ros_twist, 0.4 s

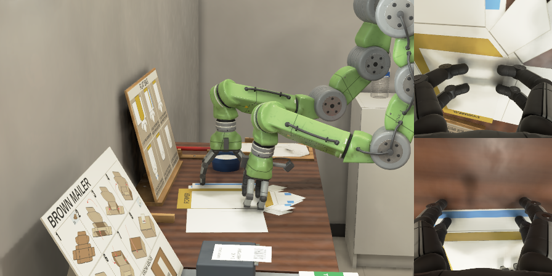R 508 -73 14, 0 1 -100, -99 -11 0, 120, tips 18 -68 147, 18 68 147, -18 67 147, -18 -68 147. L 424 109 6, 18 -17 -97, -11 98 -19, 41, tips 18 27 128, 18 -29 130, -18 -30 131, -18 30 131. Base. Camera 359 1881 617, 10 -97 -24, -99 -10 0

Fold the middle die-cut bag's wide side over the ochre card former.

right_twist: {linear: {x: 0.000, y: 0.000, z: -0.002}, angular: {x: 0.00, y: 0.00, z: 0.00}}
right_gripper: {position: 0.119}
right_thumb: {thumb_x: 0.000, thumb_y: 0.000, thumb_z: 0.000}
right_index: {index_x: 0.000, index_y: 0.000, index_z: 0.000}
right_middle: {middle_x: 0.000, middle_y: 0.000, middle_z: -0.002}
right_ring: {ring_x: 0.000, ring_y: 0.000, ring_z: 0.000}
left_twist: {linear: {x: 0.117, y: 0.011, z: 0.001}, angular: {x: 0.00, y: 0.00, z: 0.00}}
left_gripper: {position: 0.046}
left_thumb: {thumb_x: 0.000, thumb_y: 0.003, thumb_z: 0.002}
left_index: {index_x: 0.000, index_y: 0.000, index_z: 0.000}
left_middle: {middle_x: 0.000, middle_y: 0.000, middle_z: 0.000}
left_ring: {ring_x: 0.000, ring_y: 0.000, ring_z: 0.000}
cmd_vel: {linear: {x: 0.000, y: 0.000}, angular: {z: 0.000}}
